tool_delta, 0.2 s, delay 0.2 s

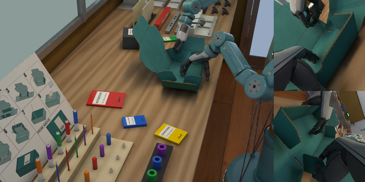R 192 819 1594, -32 94 7, -22 -1 -98, 0, tips 17 38 106, 19 51 109, 6 45 63. L 274 861 1438, -2 99 -11, 88 -3 -47, 96, tips 16 7 123, 22 -106 124, 4 -107 125. Base. Camera 879, 0 55 84, 100 -1 0

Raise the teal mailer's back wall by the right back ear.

R521501507502475502501t502515491i504483486m500500500 L499504518491500500499t501500500i500500500m501503502 B500500500
